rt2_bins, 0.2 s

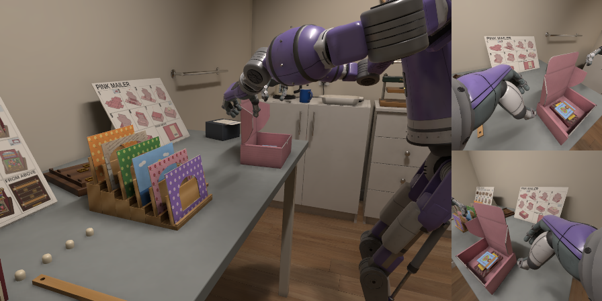R 492 -183 1000, -10 62 -78, 94 30 13, 45, tips 15 17 124, 21 76 126, 4 78 125, -12 78 121. L 475 223 1000, -5 -62 -78, -97 23 -12, 46, tips 15 -16 124, 21 -78 125, 4 -77 125, -12 -78 122. Base. Camera 169 1139 1146, 36 -89 -27, -93 -38 0

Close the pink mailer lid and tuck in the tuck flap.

0 137 130 124 133 147 110 158 128 134 127 128 126 127 128 126 127 128 127 128 138 127 125 120 146 145 143 128 127 128 128 130 128 128 128 128 128 129 128 128 128 128
